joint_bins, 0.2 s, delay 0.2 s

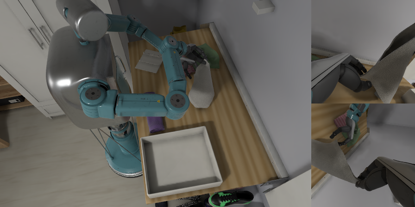R joints 81 16 -79 106 25 -87 -5, 545 -21 1137, 70 -48 -53, 44 87 -21, 0, tips 17 35 126, 21 50 125, 5 47 125. L joints 50 39 -82 78 30 8 101, 530 72 915, 3 -91 -41, -100 -3 -1, 28, tips 15 -25 125, 21 -69 126, 4 -68 125. Torso joints 389. Base. Camera 252 -715 1915, 2 55 -84, 98 -19 -11

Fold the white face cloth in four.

128 128 128 128 128 128 128 0 128 128 128 128 128 128 128 128 128 128 128 128 128 128 128 128 75 128 128 128 128 128 128 128 128 128 128 128 128 128
